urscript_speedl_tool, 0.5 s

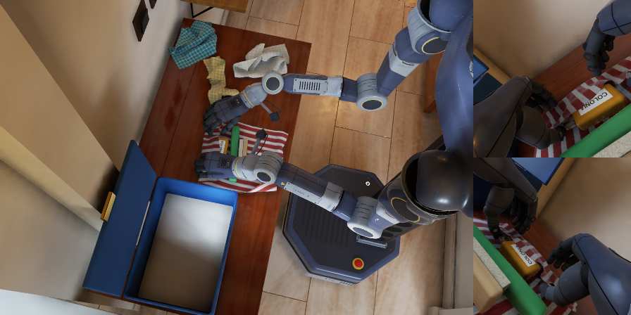R -38 1207 575, -40 88 -25, -82 -46 -34, 35, tips 16 22 124, 21 72 125, 4 72 125, -12 73 122, -28 75 110. L -56 1210 455, -29 95 12, 93 31 -19, 36, tips 16 -21 124, 21 -72 126, 4 -72 125, -12 -73 122, -28 -75 109. Base. Camera 1233, 2 93 37, 100 -2 0

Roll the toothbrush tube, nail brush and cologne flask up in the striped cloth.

speedl(in_tool([-0.033, 0.029, 0.013, 0.00, 0.00, 0.00]), a=5) # right
rq_move(157) # right
set_thumb([-0.002, 0.000, 0.000]) # right
set_index([0.000, 0.000, 0.000]) # right
set_middle([0.000, 0.000, 0.000]) # right
set_ring([0.000, 0.000, 0.000]) # right
set_little([0.000, 0.000, 0.000]) # right
speedl(in_tool([-0.001, -0.050, 0.008, 0.31, 0.01, 0.00]), a=5) # left
rq_move(160) # left
set_thumb([-0.002, 0.000, 0.000]) # left
set_index([0.000, 0.000, 0.000]) # left
set_middle([0.000, 0.000, 0.000]) # left
set_ring([0.000, 0.000, 0.000]) # left
set_little([0.000, 0.000, 0.000]) # left
set_base([0.000, 0.000, 0.000])
